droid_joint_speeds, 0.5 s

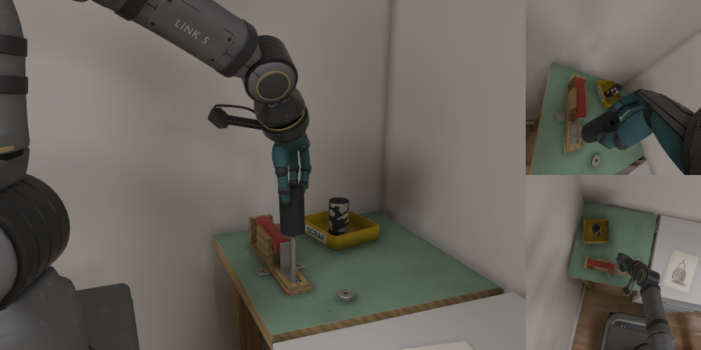R joints 23 -2 40 122 37 31 -56, 421 177 158, 0 0 -100, 70 72 0, 31, tips 12 17 104, 20 60 105, 6 60 105. Torso joints 570. Base. Camera 166 -474 388, 30 91 -28, 95 -31 -2

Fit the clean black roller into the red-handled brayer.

[-0.01, 0.05, 0.00, 0.02, 0.01, -0.07, -0.03, 0.80, 0.000, 0.000, 0.000, 0.000, 0.000, 0.000, 0.000, 0.000, 0.000, 0.000, 0.000, 0.000, 0.000]
